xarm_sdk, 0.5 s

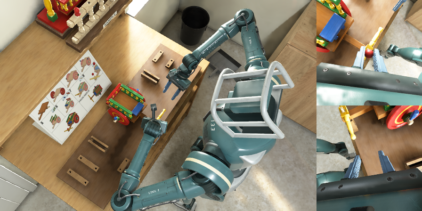R 379 -119 135, 10 56 -82, 98 -17 1, 46. L 353 50 161, 18 -49 -85, -94 -34 0, 21. Base. Camera 140 535 1547, 16 -37 -92, -84 -54 7
right.set_servo_cartesian([379.1, -118.6, 134.8, 179.5, -34.5, 80.2])
right.set_gripper_position(358)
left.set_servo_cartesian([353.1, 49.9, 160.6, 179.9, -31.7, -70.1])
left.set_gripper_position(166)
base.move(0.0, 0.0, 0.0)

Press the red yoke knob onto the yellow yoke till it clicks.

right.set_servo_cartesian([379.1, -118.3, 135.0, 179.5, -34.6, 80.2])
left.set_servo_cartesian([356.7, 40.6, 142.1, 180.5, -31.5, -70.3])
left.set_gripper_position(2)
base.move(-0.1, 0.0, 0.0)
